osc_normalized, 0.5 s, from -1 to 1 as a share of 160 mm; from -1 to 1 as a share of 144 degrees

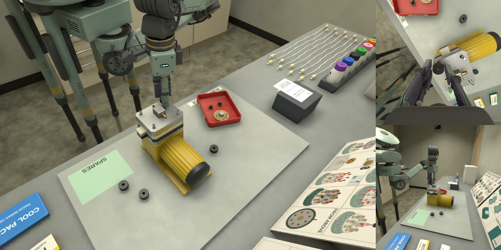R 562 -128 182, -1 0 -100, 76 -65 -1, 30. Base. Camera 879 -473 574, -38 56 -74, 81 58 2

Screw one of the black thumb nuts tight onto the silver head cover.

[-0.004, 0.005, -0.001, 0.002, -0.001, 0.343, 0.69, 0.000, 0.000, 0.000]
